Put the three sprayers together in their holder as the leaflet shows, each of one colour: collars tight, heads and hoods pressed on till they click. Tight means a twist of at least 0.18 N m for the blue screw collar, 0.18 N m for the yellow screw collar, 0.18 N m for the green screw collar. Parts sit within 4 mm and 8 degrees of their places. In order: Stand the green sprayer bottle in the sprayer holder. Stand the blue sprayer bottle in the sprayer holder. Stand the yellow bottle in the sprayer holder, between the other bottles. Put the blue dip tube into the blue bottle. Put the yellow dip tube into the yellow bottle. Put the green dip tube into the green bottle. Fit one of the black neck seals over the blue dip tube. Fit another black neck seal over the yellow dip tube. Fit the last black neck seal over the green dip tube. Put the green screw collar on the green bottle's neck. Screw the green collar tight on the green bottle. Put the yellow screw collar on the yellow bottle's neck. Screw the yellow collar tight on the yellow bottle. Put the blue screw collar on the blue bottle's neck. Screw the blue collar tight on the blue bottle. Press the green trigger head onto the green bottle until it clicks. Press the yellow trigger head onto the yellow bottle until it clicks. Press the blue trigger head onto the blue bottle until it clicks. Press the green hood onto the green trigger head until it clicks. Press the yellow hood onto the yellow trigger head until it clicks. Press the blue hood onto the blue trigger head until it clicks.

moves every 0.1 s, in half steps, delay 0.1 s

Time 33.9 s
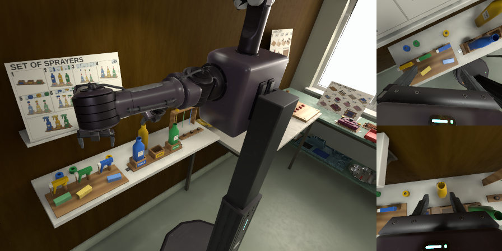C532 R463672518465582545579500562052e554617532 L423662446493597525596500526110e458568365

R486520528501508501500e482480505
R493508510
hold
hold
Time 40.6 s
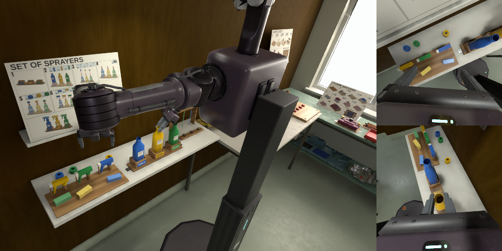C532 R481676508448580471451500587022e577588563 L423662446493597525596500526110e458568365

R503522500
R503518500
R503512500
R503508500500500500524
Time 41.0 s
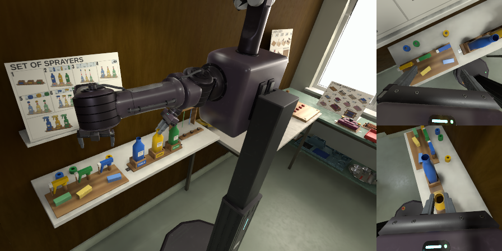C532 R481680508448580470451500587022e576590563 L423662446493597525596500526110e458568365

hold
hold
R503502500
hold
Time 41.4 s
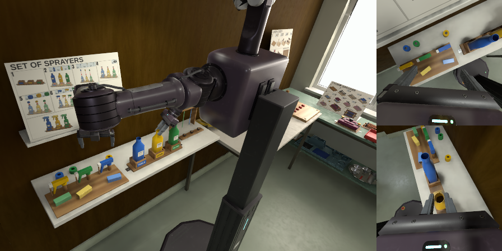C532 R481681508448580470451500587039e576590562 L423662446493596525596500526110e458568365

hold
R504492501
R507480501
R513466512
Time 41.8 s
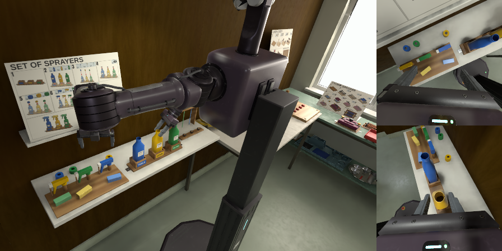C532 R482679508448580470451500587046e577589563 L423662446493597525596500526110e458568365

R527456530501504499500
R539456552503508497500e545460519
R549460571503512494500
R551466584502514491492
